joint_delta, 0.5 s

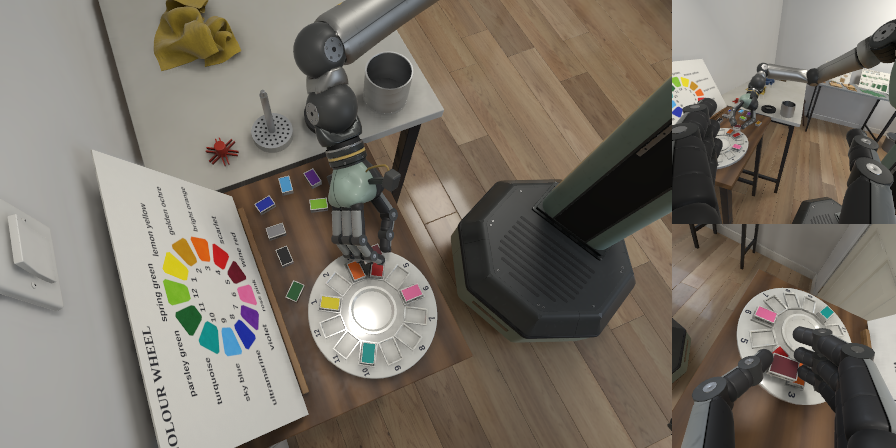R joints 23 48 -14 77 -73 10 82, 582 -294 73, 33 74 -59, 92 -11 38, 21, tips 0 -20 144, 23 18 147, 0 18 147, -23 20 146. L joints 61 52 -60 92 -48 59 142, 515 86 327, -24 -97 -7, -97 23 10, 126, tips 0 76 145, 23 -74 147, 0 -74 147, -23 -74 147. Torso joints 760. Camera 788 -184 748, -27 -26 -93, -69 72 0

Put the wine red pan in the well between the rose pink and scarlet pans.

R763483148307433676321498t500501499i500500500m500500500r500497499 L500500501501500500501500 T499
